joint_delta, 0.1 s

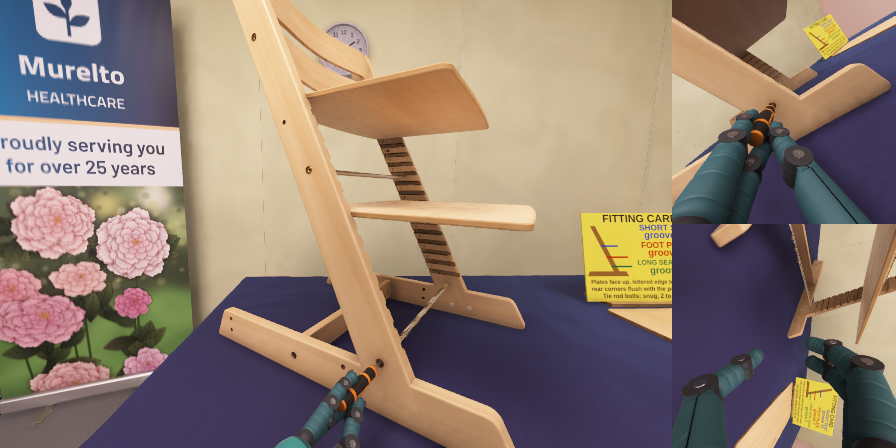R joints 1 91 -13 119 35 -17 51, 484 -388 222, 83 25 -49, 47 15 87, 46, tips 0 -32 145, 12 31 147, -12 32 146. L joints 10 5 -25 89 2 0 57, 516 8 79, 88 -47 -1, -39 -70 -60, 0, tips 0 -10 149, 12 -37 158, -12 -13 156. Torso joints 484. Base. Head 5 7. Camera 199 9 363, 99 9 -13, 9 -100 0

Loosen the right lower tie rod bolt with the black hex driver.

R505500495498502500498501t500500500i500500500m500500500 L499483510503518486517500t500457465i500563482m500504499 B500500500 E500500
